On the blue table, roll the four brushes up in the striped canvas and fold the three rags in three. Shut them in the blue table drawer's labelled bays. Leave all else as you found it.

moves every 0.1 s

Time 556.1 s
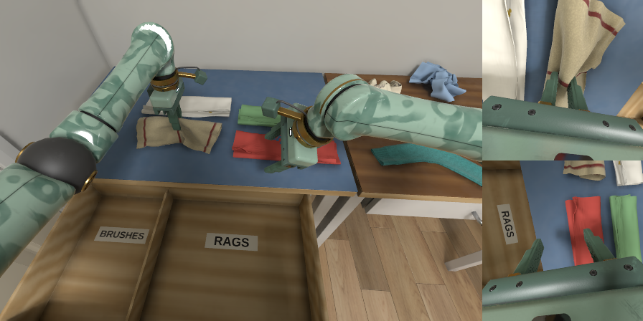C552 R518600332459585533504466594070e608555289 L458610366500600500491500400018e433569300 E500552

L500492499
L500492500
L500492500
L500492499
L500492499
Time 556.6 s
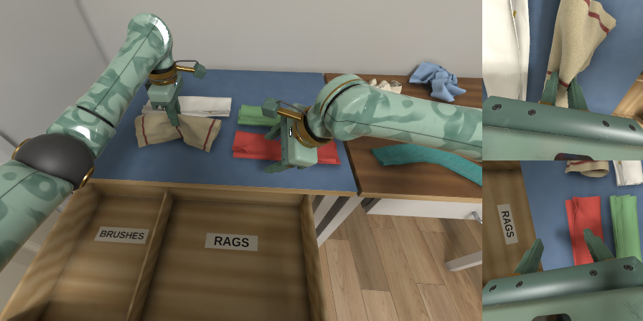C552 R518600332459585533504466594070e608555289 L458606366500600500491500400018e433568300 E500552

L500492500
L500492500
L500493499
L500494499
L500495499
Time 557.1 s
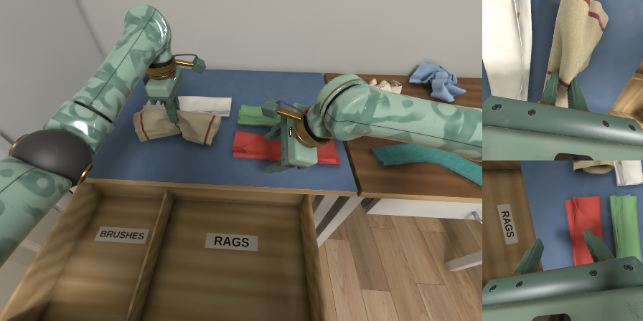C552 R518600332459585533504466594070e608555289 L459603366500600500491500400018e433566301 E500552

hold
hold
hold
hold
hold
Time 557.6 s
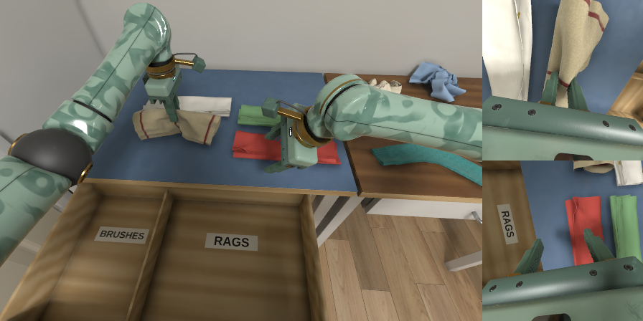C552 R518600332459585533504466594070e608555289 L458602366500600500491500400018e432566301 E500552

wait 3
L500498500
Le506504499
Le511508498
Le514510497
Le515508497
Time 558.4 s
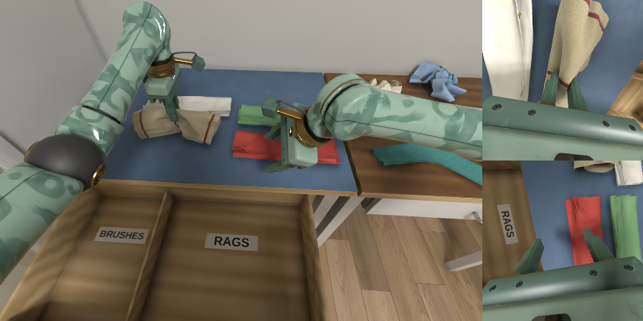C552 R518600332459585533504466594070e608555289 L459602366500600500491500400018e436568300 E500552

L500500499
hold
hold
hold
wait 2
L499495498
